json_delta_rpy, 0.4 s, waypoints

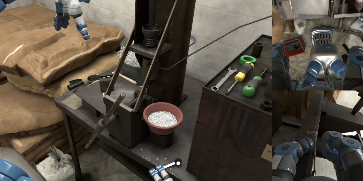R 494 -324 -1, 37 93 0, -19 8 98, 15, tips 0 -20 115, 15 18 117, -15 18 117. L 472 68 501, 0 0 -100, 0 -100 0, 115, tips 0 72 116, 15 -71 117, -15 -71 117. Camera 1 -637 821, 61 53 -58, 66 -75 0

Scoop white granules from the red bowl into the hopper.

{"right": {"position": {"x": -0.6, "y": 6.6, "z": -2.9}, "rotation": {"roll": 12.5, "pitch": -4.9, "yaw": -9.9}, "grip": 0.14, "thumb": {"thumb_x": 0.0, "thumb_y": -0.1, "thumb_z": 0.0}, "index": {"index_x": 0.0, "index_y": 0.2, "index_z": 0.0}, "middle": {"middle_x": 0.0, "middle_y": 0.8, "middle_z": -0.5}}}
